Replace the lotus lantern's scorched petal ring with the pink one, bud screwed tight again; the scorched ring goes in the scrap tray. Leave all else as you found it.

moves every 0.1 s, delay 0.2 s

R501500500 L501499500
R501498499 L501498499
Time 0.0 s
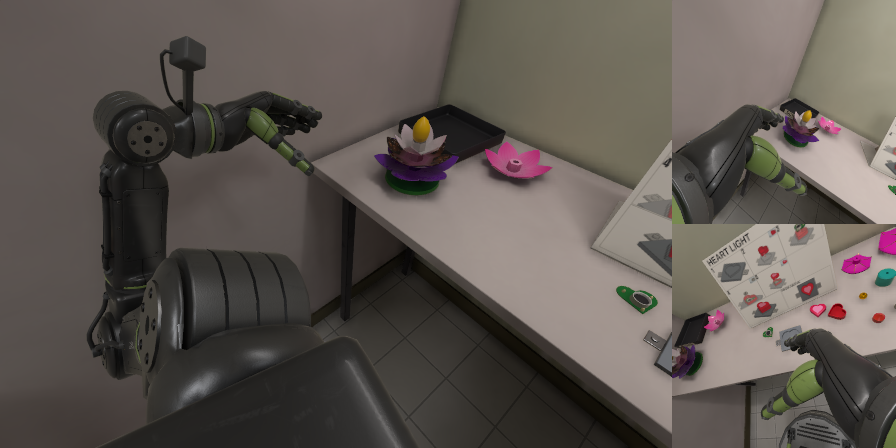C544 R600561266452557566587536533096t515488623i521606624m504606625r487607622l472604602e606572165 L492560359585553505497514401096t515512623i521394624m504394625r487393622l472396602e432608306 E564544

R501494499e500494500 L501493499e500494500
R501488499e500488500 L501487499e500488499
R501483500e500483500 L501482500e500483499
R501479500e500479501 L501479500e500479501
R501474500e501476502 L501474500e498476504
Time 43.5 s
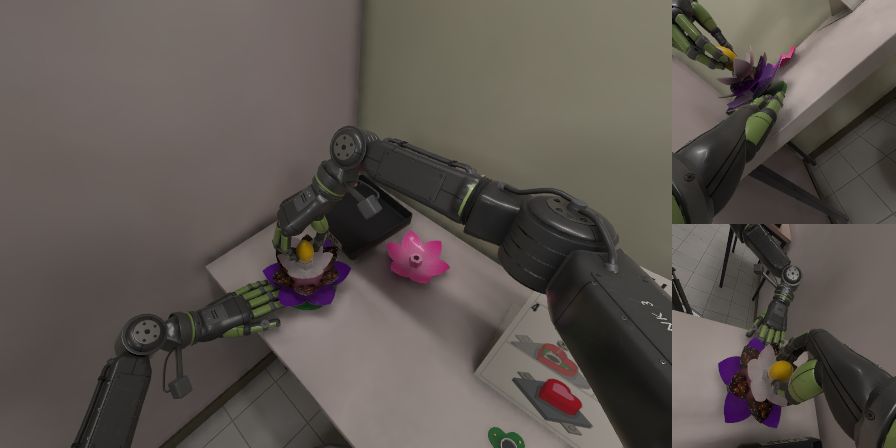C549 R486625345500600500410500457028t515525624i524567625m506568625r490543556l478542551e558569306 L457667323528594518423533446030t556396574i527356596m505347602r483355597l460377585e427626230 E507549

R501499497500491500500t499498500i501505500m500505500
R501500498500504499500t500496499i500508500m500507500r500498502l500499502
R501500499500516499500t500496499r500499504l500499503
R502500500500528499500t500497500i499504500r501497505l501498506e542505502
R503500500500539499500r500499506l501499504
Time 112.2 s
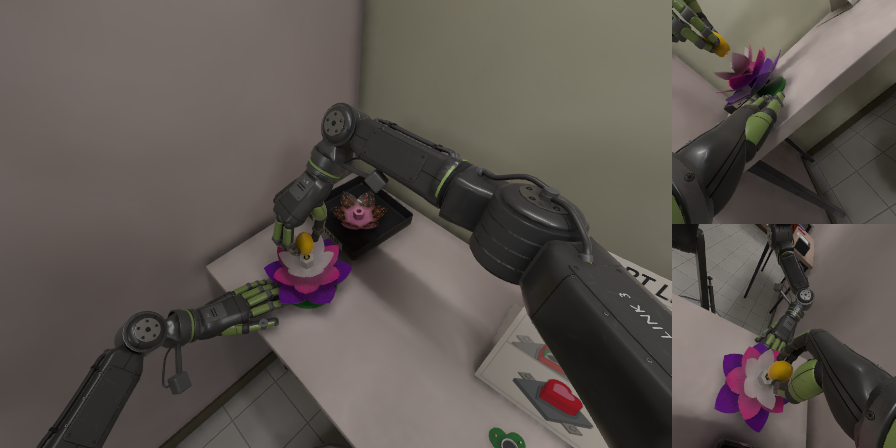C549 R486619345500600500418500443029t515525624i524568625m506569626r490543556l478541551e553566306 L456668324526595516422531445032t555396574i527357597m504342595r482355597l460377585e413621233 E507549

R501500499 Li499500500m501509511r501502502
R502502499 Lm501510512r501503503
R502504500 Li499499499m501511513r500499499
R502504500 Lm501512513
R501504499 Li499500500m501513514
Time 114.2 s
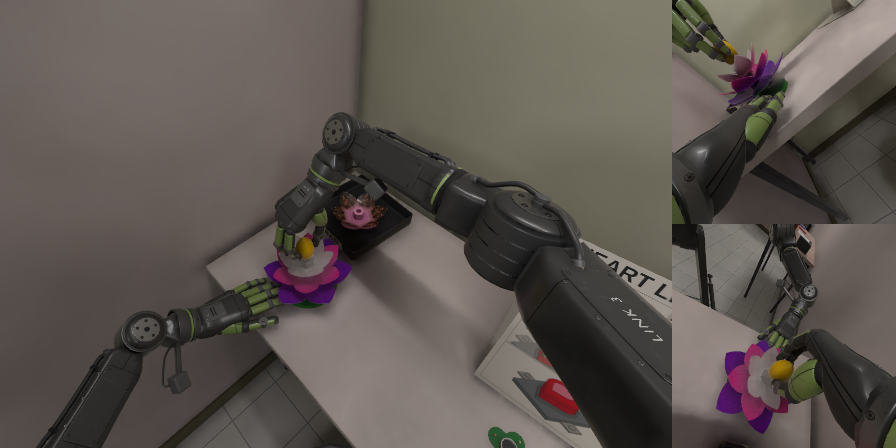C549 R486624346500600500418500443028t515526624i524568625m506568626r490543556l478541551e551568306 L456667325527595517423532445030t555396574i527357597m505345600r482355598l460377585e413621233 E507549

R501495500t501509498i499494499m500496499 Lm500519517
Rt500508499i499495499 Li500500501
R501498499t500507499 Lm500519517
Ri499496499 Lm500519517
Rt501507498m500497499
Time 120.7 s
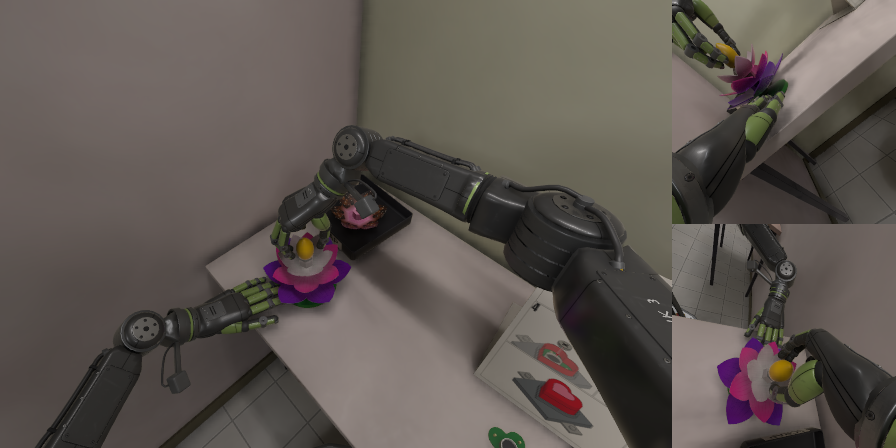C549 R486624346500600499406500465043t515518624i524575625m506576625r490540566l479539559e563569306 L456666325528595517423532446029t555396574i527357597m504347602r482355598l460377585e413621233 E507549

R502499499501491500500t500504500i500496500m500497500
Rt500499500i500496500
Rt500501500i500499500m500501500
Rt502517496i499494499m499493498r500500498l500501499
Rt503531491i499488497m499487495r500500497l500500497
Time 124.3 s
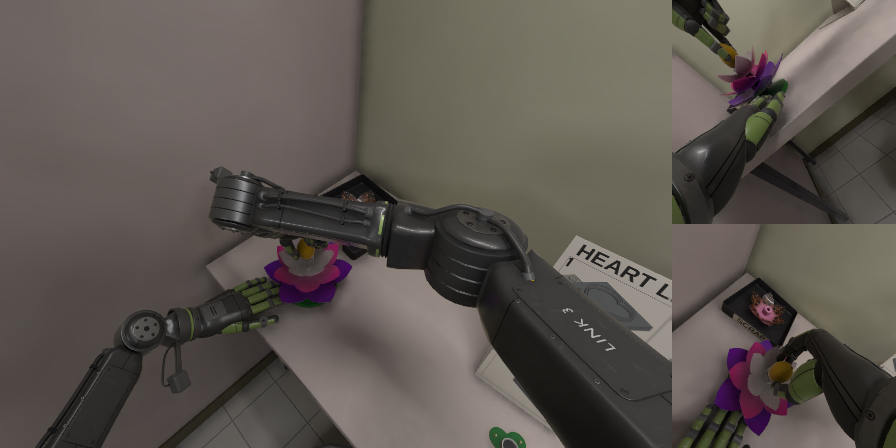C549 R486624346500600500577500564032t514521624i524569625m506569625r490543556l478542551e539572303 L456666325528595517423532446029t555396574i527357597m504347602r482355598l460377585e414621233 E507549

R500499500500470500500t501498500r500497505l501497504 Lm501521518
R501499500499458500500r500499506l501499505e539490508
R501500499499451500500t500501500e546495505
R501499499499449500500r500501503l500500503e547502500 Lm501520518
R501500499499449501500i500501500r500500502
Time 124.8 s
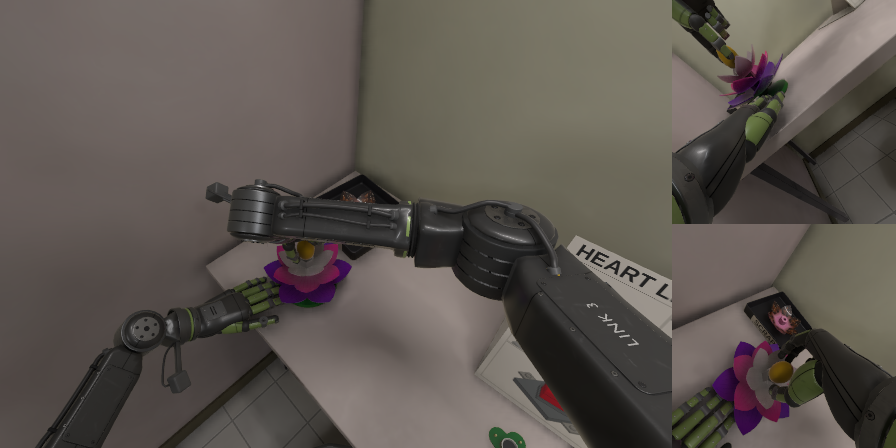C549 R486624346500600500535500593043t515517624i524575625m506576625r490540562l479539556e555570306 L456666325528595517423532446029t555396574i527357597m504347602r482355598l460377585e413621233 E507549

R500499500500450501500r500500502l500500502
R500499500500452501500e533491497
R501499500499455501500r500500501
R501499500499459501500
R500499500499461501500
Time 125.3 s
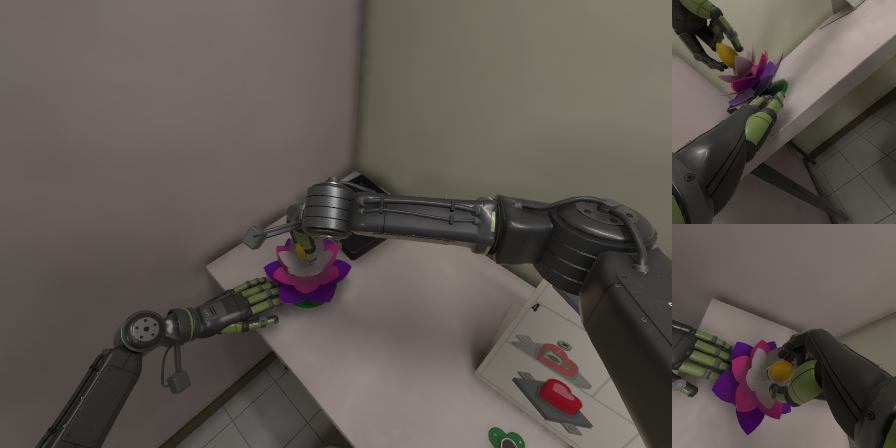C549 R486625346501600500452500588043t515518624i524576625m506576625r490541566l478539559e572568305 L456667325528595517423533446029t555396574i527357597m504347602r482355598l460377585e413621233 E507549

R501499501500464501500 Lm500521517
R501498500500465501500
R500499499500464501500
R500499499500463501500
R500500499500461500500
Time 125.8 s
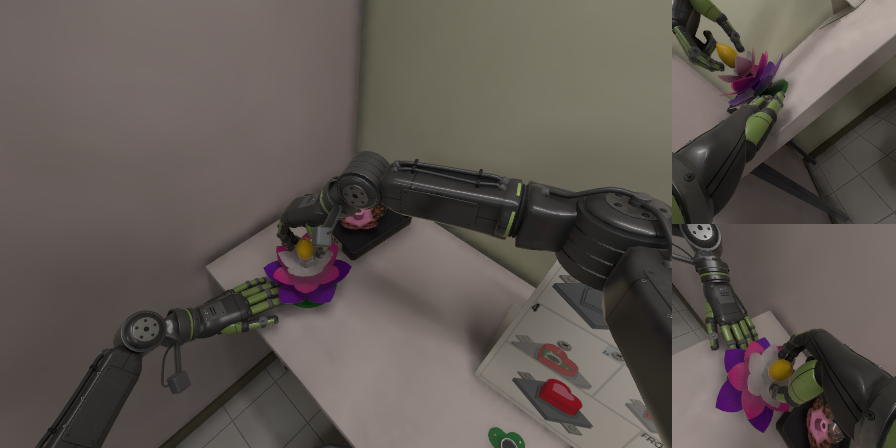C549 R486625346500600500407500535043t515518624i524576625m506576625r490540566l478539559e576567304 L456667325528595517423533446029t555396574i527357597m504347602r482355598l460377585e413621233 E507549

R500499499500456500500 Lm501521518
R500499499500456500500t500505500i500493500m500495500e453495505
R500499499500465500500i500491500
R501498500500477500500t500505500i500496500m500495500 Lm500520518
R502499500500489500500t500504500i500496500m500495500
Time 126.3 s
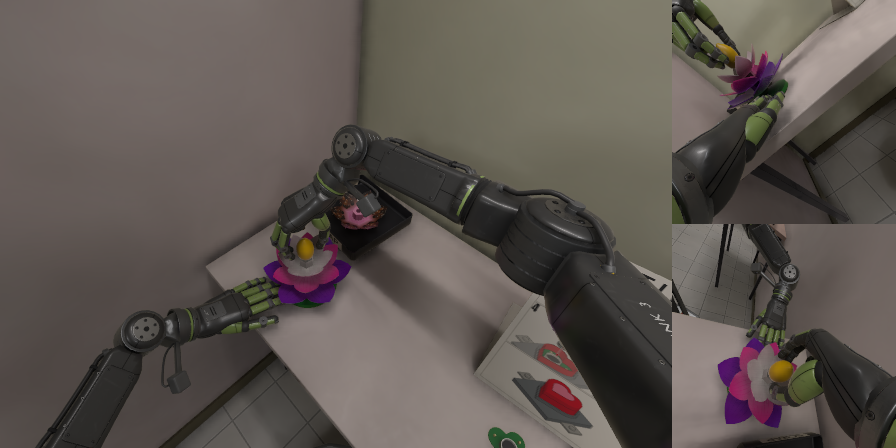C549 R486625346500600500408500461041t515519624i524575625m506575625r490540566l478539559e559570306 L456667325528595517423533446029t555396574i527357597m505347602r482355598l460377585e413621233 E507549

R502499500t500506499m500497499
Rt502523493i498489497m500490496r500500498l500500498 Lm500521518
Rt504537485i497482494m499484493r500500497
R501499500500505500500t504534487m499485494l501500497
R500499499501515500500t503532488i498482495m499484494r500500497
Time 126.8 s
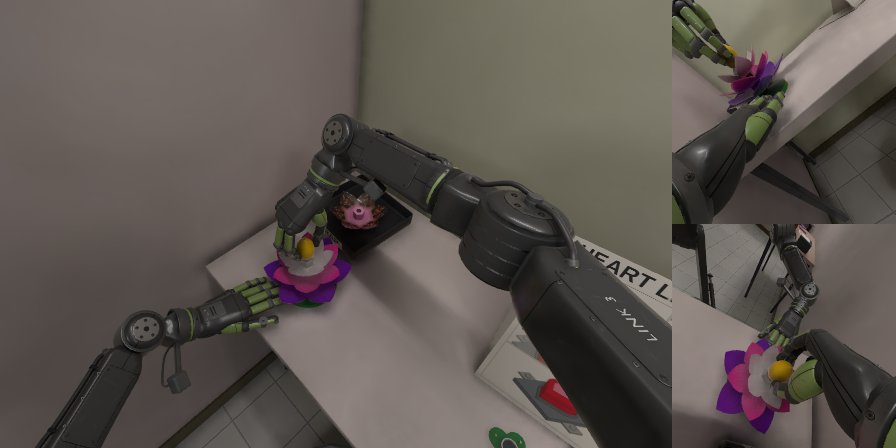C549 R486625346500600500418500443028t515525624i524568625m506568624r490540565l478539558e550568306 L456666324528595517423533446029t555396574i527357597m504347602r482355598l460377585e413621233 E507549

R500499499501527500500t503529489i498483495m500486495r500500497l501501498e539502500
R501499500500539500500t502526491i499486496m500488496l501501498
R501499500500544500500t502520494i499490497m500492497r500500497l500500498
R500499500501541500500t501516496i499491498m500493498l500500498e534490497
R500499501501537501500t501513497i499493499m500494499r500501497l500500498
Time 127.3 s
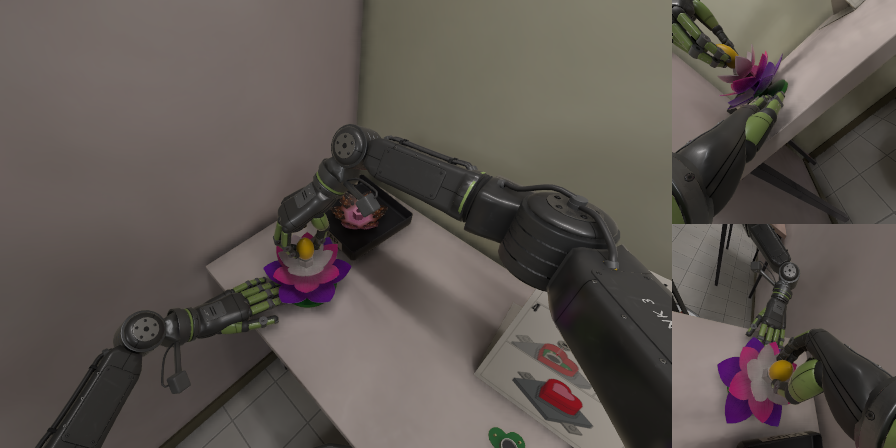C549 R486625346501600500403501477027t515526624i524567625m506567625r490540561l479540555e564569306 L456667325528595517423533446029t555396574i527357597m504347602r482355598l460377585e413621233 E507549

R500500501500536501500t501512497m500495498l500501498
R500500500500536500500t501512497i499494498m500495498r500501498l500501498e508501498 Lm501520517
R501500500500535500500t501511498m500496499e502519496
R501500501500539500500t501512498r499501499l500501499e496530494
R501500501500544500500t502517496i498492498m500494498
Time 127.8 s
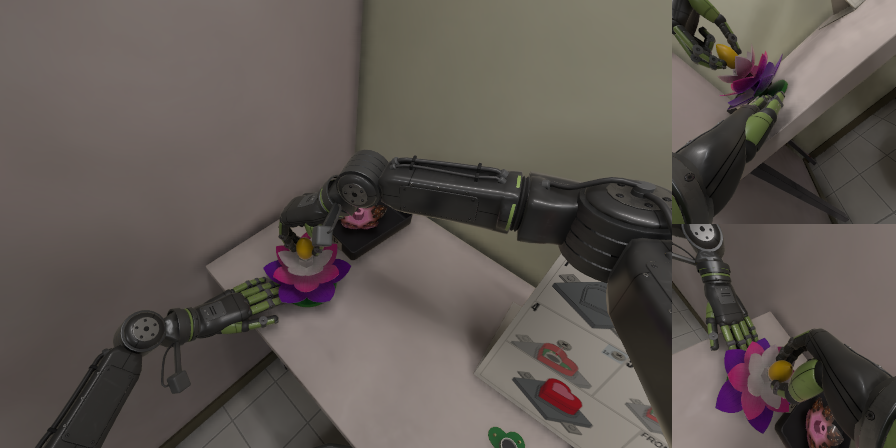C549 R486625346500600500414500552028t515524624i524567625m506568625r490541557l479541552e576567304 L456667325528595517423533446029t555396574i527357597m504347602r482355598l460377585e413621233 E507549

R501500501501548500500t502519495i498491498m500492497r499501499
R501500502501550499500t502520495i498490498r500501499
R501500502500552499500
R502500502500551500500t502519495e456507501
R502500501501552499500t502518495i499492498m500494498e453496502
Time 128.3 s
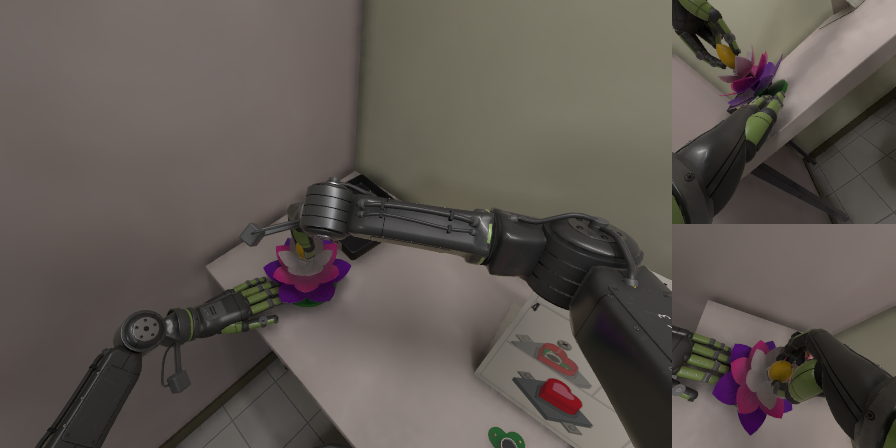C549 R486625346500600500473500596028t515524624i524567625m506567625r490542556l478542551e568575304 L456666325528595517423533446029t555396574i527357597m504347602r482355598l460377585e413621233 E507549

R502500501500552499500t503517496i499493498e451487502 Lm501520516
R502499501500547499500t502509498i499496499m500497499e454484500
R502499500500536499500t501501500i500499500m500499500e464486498
R502499500500524499500t500498500i500502500m500502500 Lm501521517
R502499500500512499500t501497500i500504500m500504500 Lm501521518
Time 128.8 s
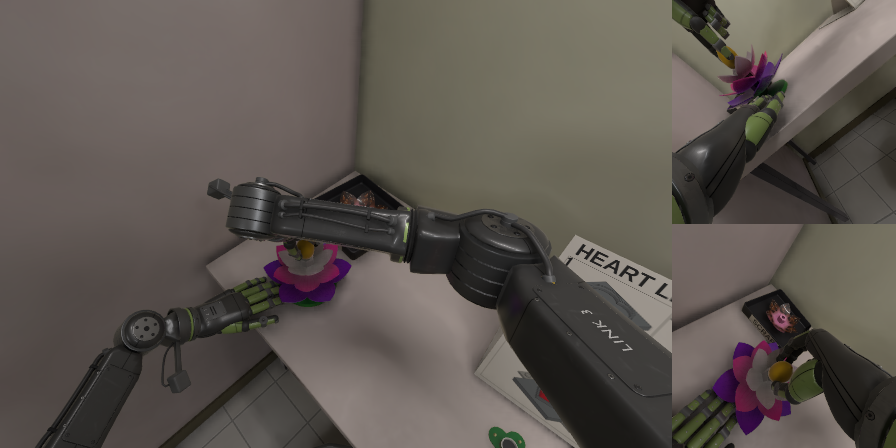C549 R486625347499600500562501579028t514524624i524566625m506567625r490543556l478542551e545573304 L456666325527595517423532446029t555396574i527357597m504347602r482355598l460377585e413621233 E507549

R502500500500498499500t501495500i500509500m500508500r500499502l500499501
R501499500499485500500r500499504l501498503
R501499500499473500500t501497500l501498506
R501499499500460500500t501500500r500499506l500500504
R501500499500452500500l500499503 Lm501522519
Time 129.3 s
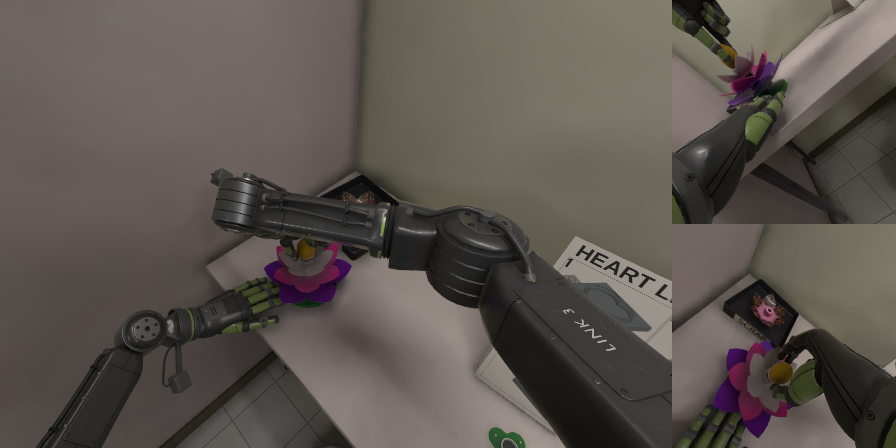C549 R486625347500600500570500571041t514518625i524574625m506574625r490542558l478541552e542572304 L456667325527595517423532446029t555396574i527357597m504347601r482355598l460377585e414621233 E507549

R501500499499449500500r500499505l500500502
R500499499499450501500r500500502e544491501
R500499499499450501500r500500502l500500502 Lm501521518
R501499499499451501500
R500499500500455501500e526490497
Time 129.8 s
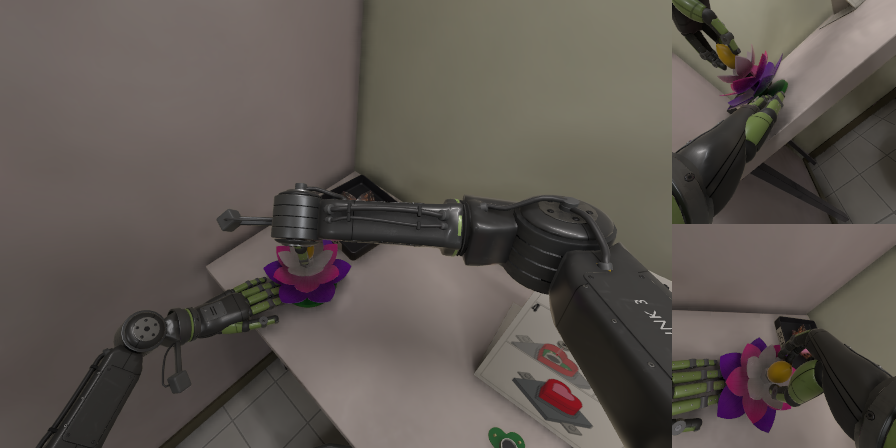C549 R486625347500600500492500600043t515518625i524576625m506576625r490540565l478540558e564569306 L456667325528595517423533446029t555396574i527357597m504347602r482355598l460377585e413621233 E507549

R500499500500457501500l501500501
R501499500499461500500
R501499501499465501500 Lm501520518
R500498501500466501500
R500499500500465501500
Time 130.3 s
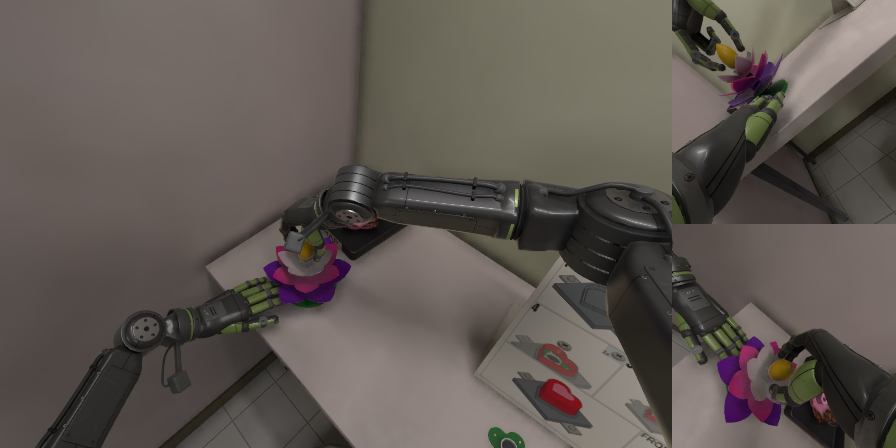C549 R486625346501600500420501561043t515518625i524576625m506576625r490541566l479539559e576564305 L456667325528595517423532446029t555396574i527357597m504347602r482355598l460377585e413621233 E507549

R500500499500465501500
R501500499500464500500
R501499499500460500500e468503505
R500499499500458500500t500504500i500497500m500497500
R500498499500462500500t500506500i500495500m500496500
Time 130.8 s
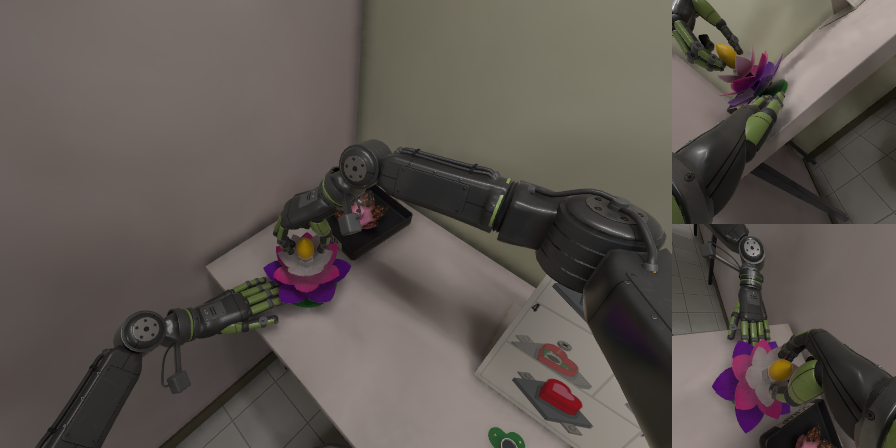C549 R486625347500600500400500500043t515518625i524576625m506576625r490541566l479539560e570569305 L456667325528595517423532446029t555396574i527357597m505346602r482355598l460377585e413621233 E507549

R500499499500470500500m500496500
R501499499500482500500t500505500i500495500m500496500 Lm501520517
R502499499500493500500t500504500i500495500m500496500
Rt500502499i499500500m500499500 Lm500520517
Rt501514496i499495498m500495498r500500499l500500499
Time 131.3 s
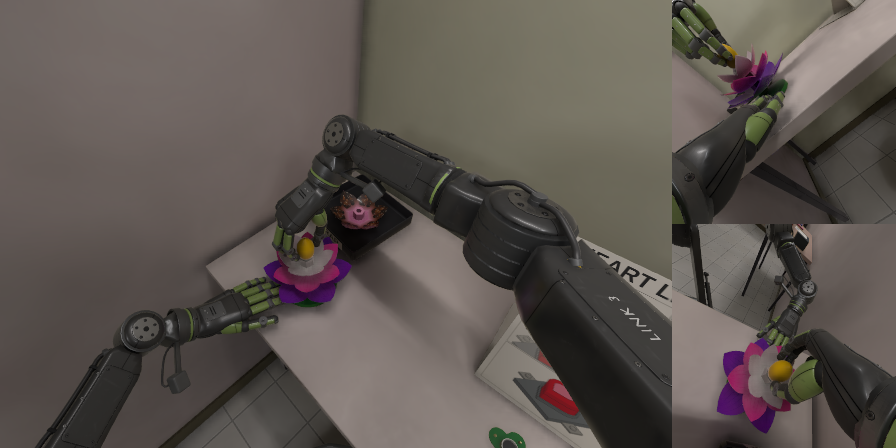C549 R486625346500600500417500444033t515523625i524570625m506571625r490541566l479539560e551568306 L456667324528595517423533446030t555396574i527357597m505346602r482355598l460377585e413621233 E507549

Rt502527491i498488496m499489495r500500497l500500497 Lm500520517
R501499500501509500500t503532488i498484495m499485494
R500499500501520500500t503532487i498483495m499485494r500500497
R501499500500532500500t503533487i498483495m500484494r500500497l501501498e542501499
R501499500500542500500t503531489m500485495l501501498
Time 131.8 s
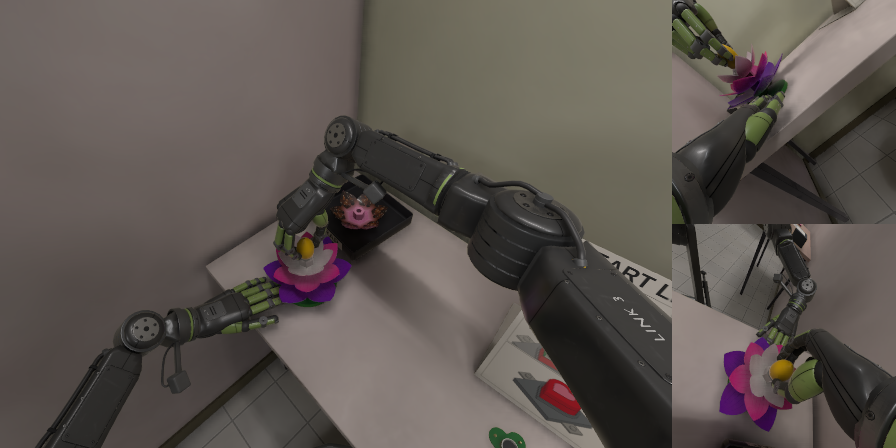C549 R486625346500600500413500451027t515527624i523569625m506569624r490540563l479539557e553568306 L456666324528595517423533446029t555396574i527357597m504347602r482355598l460377585e413621232 E507549

R500499499501544500500t503529489i498484496m500486495r500500497l501501498
R501499500501540500500t502526491i498486497m500487496r500500497l500500498e530485498
R501499500500536501500t502521493i499489497m500490497l500500498 Lm501520517
R501499500500534501500t501518495i499491498m500492498r500501497l500500498
R501499500500534500500t501514496i499492498m500493498l500501498e506498499
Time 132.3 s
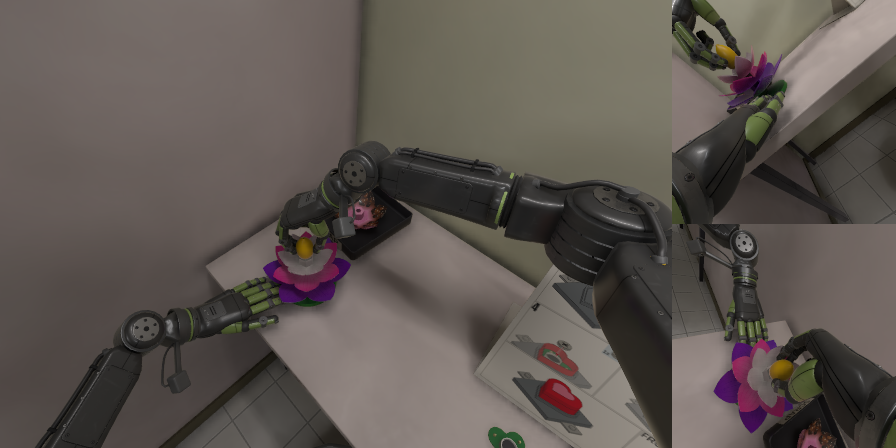C549 R486625346501600500402500520027t515527624i524569625m506569625r490540559l479540554e573565305 L456666325528595517423532446029t555396574i527357597m504347602r482355598l460377585e413621233 E507549

R501500501500534500500t501512497i498493498
R501500501500537500500m500493498r499501499l500501499e494510500 Lm502520517
R501499501500540500500t501515496i498492498
R501499501500543500500t501521494i499489498m500490497r499501499
R501499501501547500500t501523493i499488497m500489496r500501499e473508503
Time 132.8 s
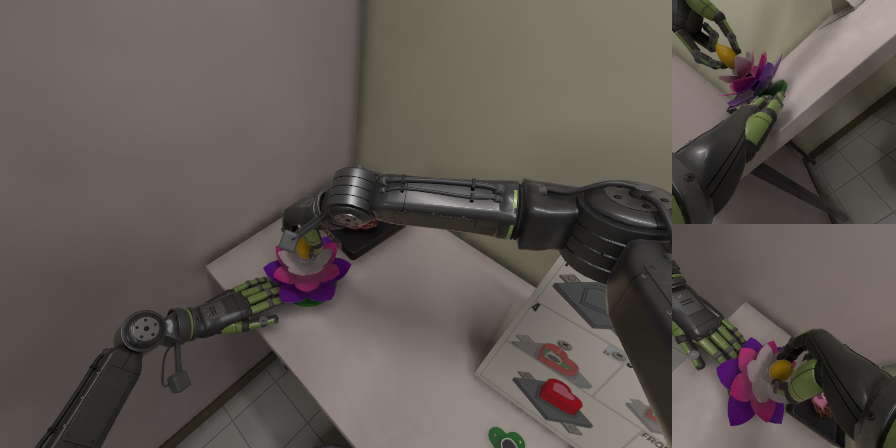C549 R486625346500600499441500581028t516526624i524569625m506569625r490542556l478542551e574565305 L456666325527595517423532446029t555396574i527357597m504347602r482355598l460377585e413621233 E507549

R502499501501550499500m500490496
R502499501500551499500t501521494i498490498m499491497e457507502
R502499501500551500500
R502499500501551500500t500519495i498492498m499492498 Lm501520518
R502499500500547499500t500512497i499495498m500496498
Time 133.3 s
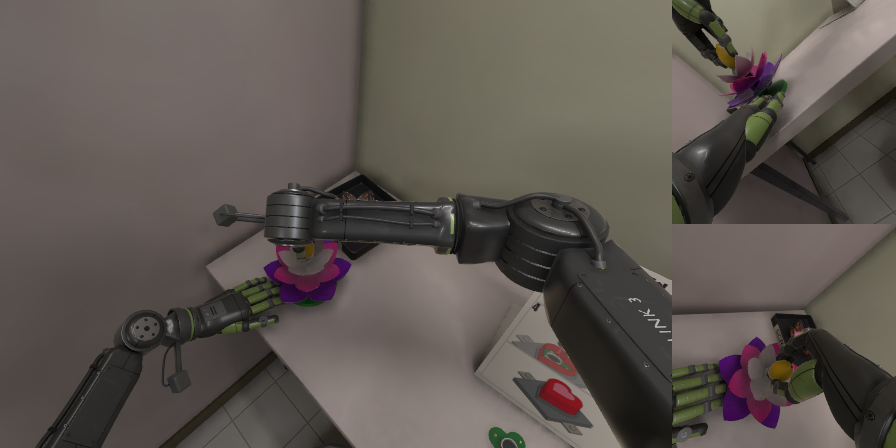C549 R486625346499600499519501598027t516525624i524567625m506568625r490543556l478542551e560569306 L456666325527595517423532445029t555396574i527357597m505346602r482355598l460377585e413621233 E507549

R502499500500537499500t500502500i500499500m501499500e462502493
R502499499500525499500t501499500i501502500m501502500
R502499499500512500500t501497500i500504500m500504500
R502500499500499500500t501494500i500507500m500507500r500499501l500499501
R501500500500486500500i500507500r500497503l500500503
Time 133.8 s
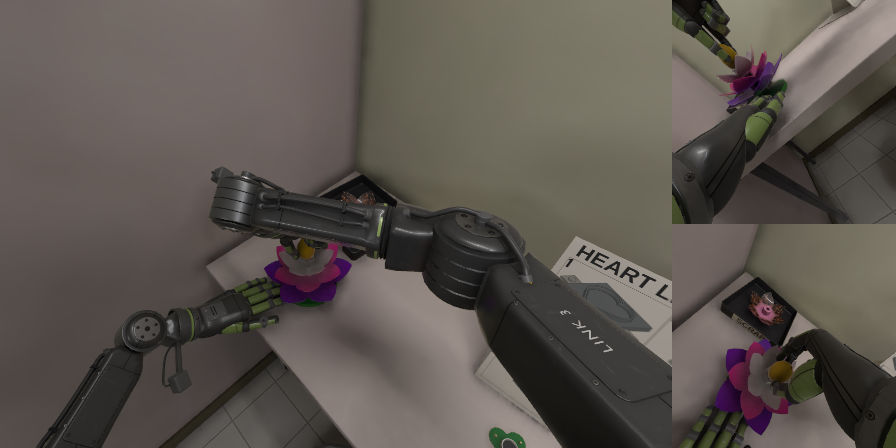C549 R486625346500600500577500563032t515522625i525569625m506570625r490543556l478542551e539572303 L456667325527595517423532446030t555396574i527357597m505346601r482355598l460377585e414621233 E507549

R500499500500473500500i500504500r500498506l500499504
R501499500500461500500t499499500l501497504e537493508
R501500500499453500500i499500500r500500503l501498504
R501500499499449500500r500500502l501499504e547490504
R500499499499449501500r500500502 Lm501521517
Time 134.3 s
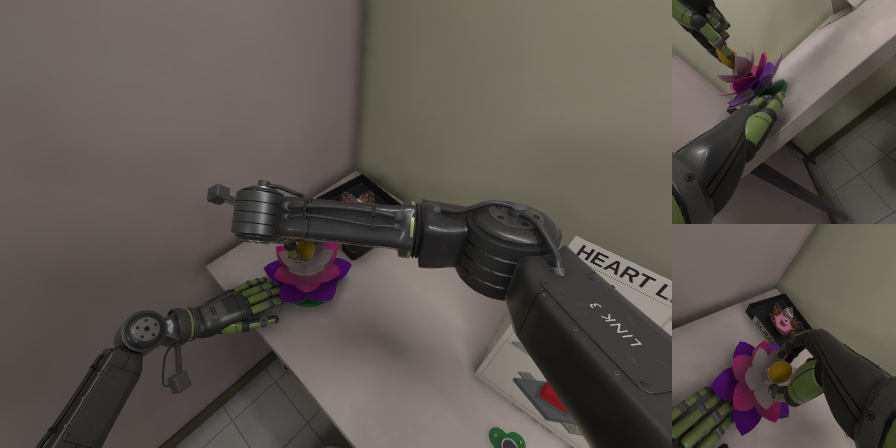C549 R486625347500600500541500591043t515517625i524576625m506576625r490540562l478539556e549571305 L456667325528595517423532445030t555396574i527357597m504346602r482355598l460377585e413621233 E507549

R500499499499450501500r500500502e540490499
R500499500500450501500r500500502l500500501
R500499499500453501500r500500502
R501499499499457501500e518484499 Lm501521518
R501499500499462501500
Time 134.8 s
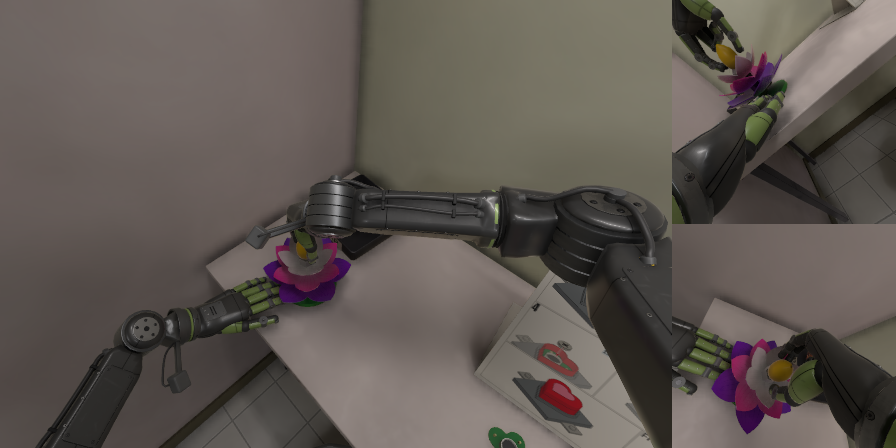C549 R486625346501600500450500587043t515517625i524576625m506576625r490540565l479539559e571566305 L456666325528595517423532445029t555396574i527357597m504347602r482355598l460377585e413621233 E507549

R500498501500466501500
R500499500500467501500
R500499500500466501500
R500499499500465500500
R501499499499464500500e480510502
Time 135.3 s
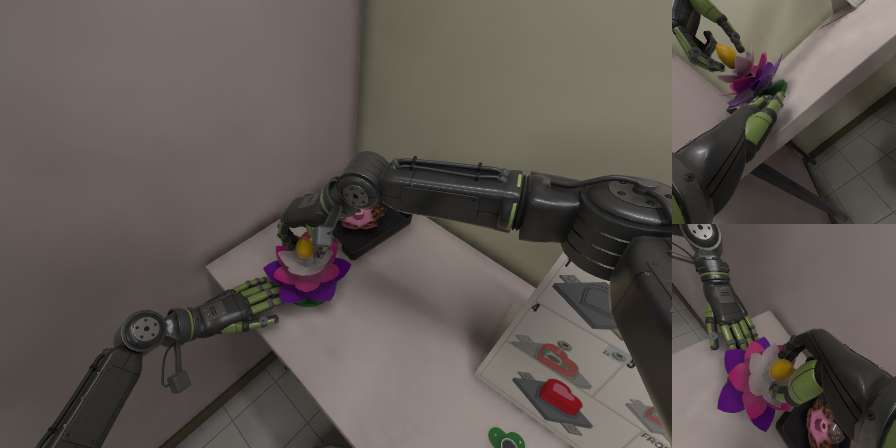C549 R486625346500600500406500535043t515517625i524576625m506576625r490540566l479539559e576562305 L456667325527595517423532445029t555396574i527357597m504347602r482355598l460377585e413621233 E507549

R500499499499459500500
R500499499500455501500t500504500i500497500m500497500
R500499498500460501500t500506500i500496500m500495500
R500499499501469500500i500496500
R501498500501482500500t500505500i500496500m500495500
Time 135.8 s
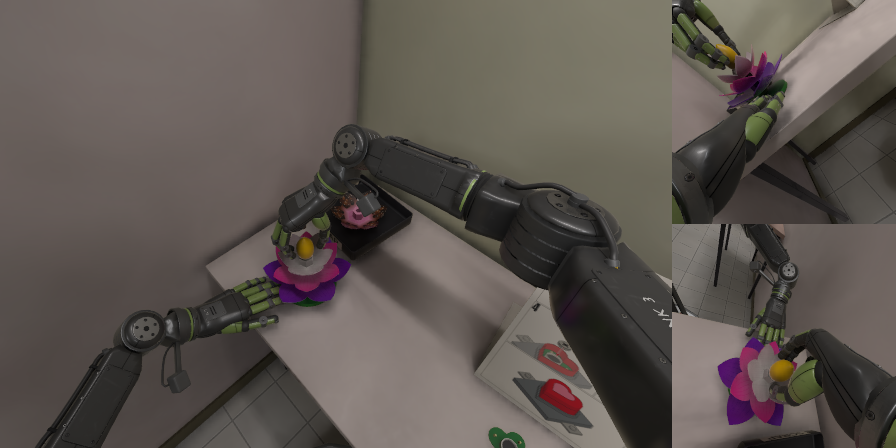C549 R486625346500600499410499457038t515520625i524573625m506573625r490540566l479539559e557568306 L456666325527595517423532446029t555396574i527357597m505347602r482355598l460377585e413621233 E507549

R502498499500493500500t500505500i500496500m500495500
R502499499t500501499i500498500m500499500 Lm500521519
Rt501511497i500496499m500496498r500500499l500500499
R501499500500501500500t502523493i499491498m499490496r500500497l501500497
R501499500500509500500t503531489i498487496m499486494e514498501
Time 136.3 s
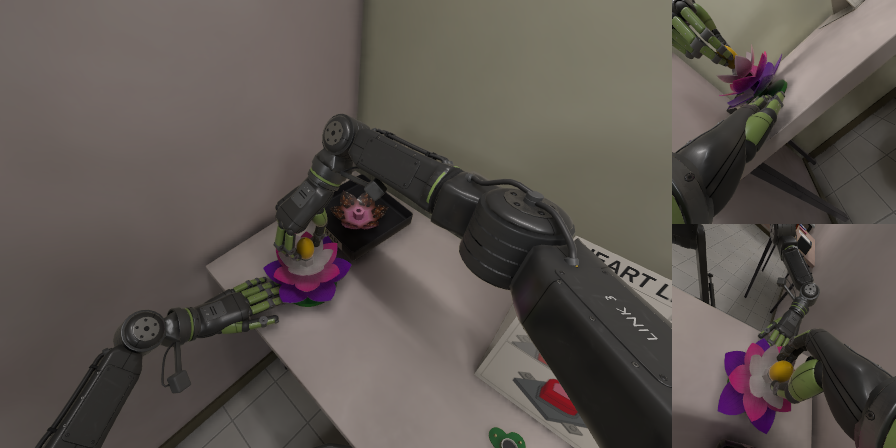C549 R486625346500600500418499442031t515523625i524569625m506569625r490540566l479539559e550567306 L456666324527595517423532446029t555396574i527357597m504346602r482355598l460377585e413621233 E507549

R500499499501520500500i498487496r500500497 Lm500520518
R501499500501532499500t502525492i499489497m500488496r500500497l501501497 Lm500521518
R501499500500542500500t501519495i499492498m500491497
R500499500500543500500t501518495r500500497e539486498 Lm501521518
R500499501501538500500t501519495r500501497l500500498 Lm501519517
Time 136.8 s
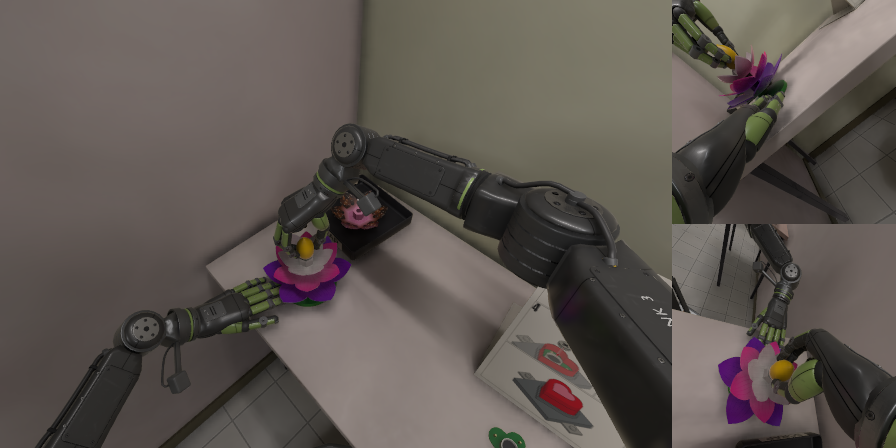C549 R486625347501600500403501475027t515526624i524568625m506568624r490540561l479540555e561568306 L456666324528595517423533446029t555396574i527357597m504346602r482355598l460377585e413621233 E507549

R500499501501536500500t502520494i499491498m500490497l500500498
R501499501500534501500t501517496i499493499m500492498r500501498l500500498e512481500 Lm501519516
R501500501500533501500t501519495i499492498m500491497l500501498e507496499 Lm501519516
R501500501500532500500r499501498e504515497
R501500501500535500500t500514496i499494498m500493498e498518498 Lm502520517
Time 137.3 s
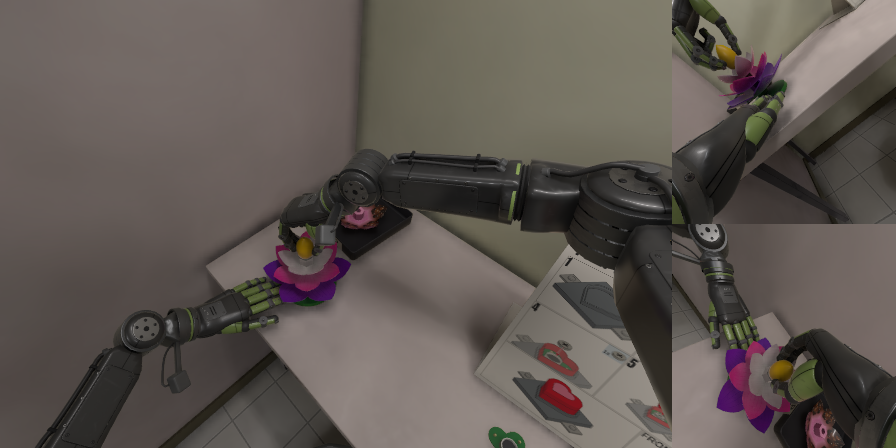C549 R486625347500600500409500542028t516526624i524568625m506568625r490541558l479540552e575558306 L456666325528595517423533446029t555396574i527357597m504346602r482355598l460377585e413621233 E507549

R501500502500540500500t500513497i499495499m500494498r499501499l500501499
R501500502501543500500t500514496i499494499m500493498r500502499
R501500502501547499500t500519495i499492498m500492497
R502500502501550499500t500522494i499491498m500490497
R502499502501551500500
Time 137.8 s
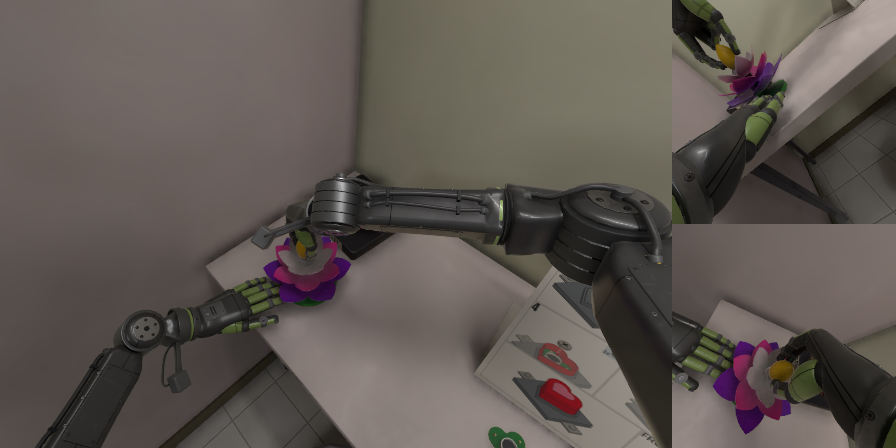C549 R486625347500600500460500592028t516525624i524568625m506568625r490543556l478542551e572565306 L456667325527595517423532445029t555396574i527357597m504346602r482355598l460377585e413621233 E507549

R502499502500551500500m499491497e455506500
R503499501500551499500t501521494i499493498m499492497
R503499501500549499500t501514497i499496499m500495498
R503499500500540499500t500504500i500499500m500498500
R503499500500528499500t500499500i500502500m501501500
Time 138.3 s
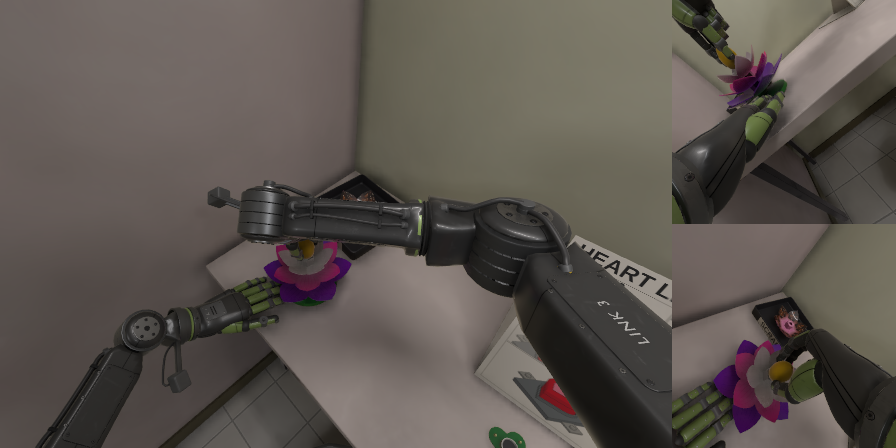C549 R486625347499600500558501582028t515524624i524567625m506567625r490543555l478542550e546571305 L456666325527595517423532445029t555396574i527357597m505346602r482355598l460377585e413621233 E507549

R502500500500514499500t500497500i500504500m500504500
R502500499500503500500t501496499i500506500m500506500 Lm501521518
R501500499500489500500t501496499i500507500m500507500r500499502l500499501
R500499500500476500500t501496499r500498506l501498505e521495506
R500499500500463500500t500498500r500498504l500498504
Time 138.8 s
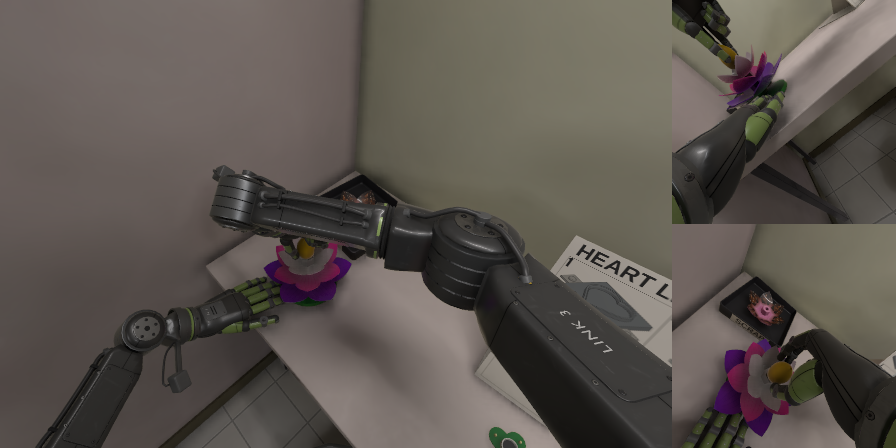C549 R487625347500600500572500569039t515519624i524573625m507573625r490543556l478542551e541572303 L456666325527595517423532445029t555396574i527357597m505346602r482355598l460377585e413621233 E507549

R501499499499454500500t500500501r500499506l501499506
R501500498499450500500r500499505e547501502
R501499499499449501500t500501500l501500504
R500499499499449501500l500500502
R500499500500451501500r500500502
